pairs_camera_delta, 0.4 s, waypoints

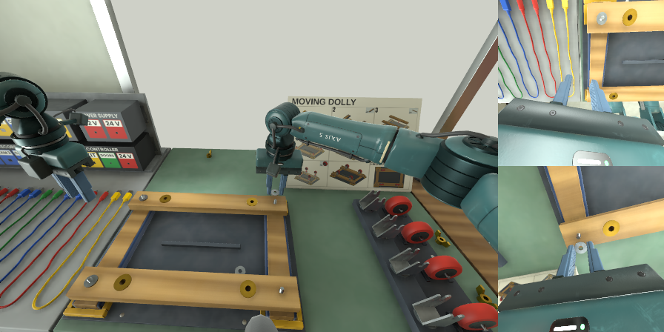R 73 65 572, -1 80 60, -100 -3 4, 22. L -361 58 443, 0 80 60, 95 18 -24, 34. Base. Camera 476, 0 -80 -60

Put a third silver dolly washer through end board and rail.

R: position x=+0 y=+5 z=-2 grip=-22 | L: position x=+0 y=+0 z=+0 | base forward=+0 left=+0 turn_left=+0.0
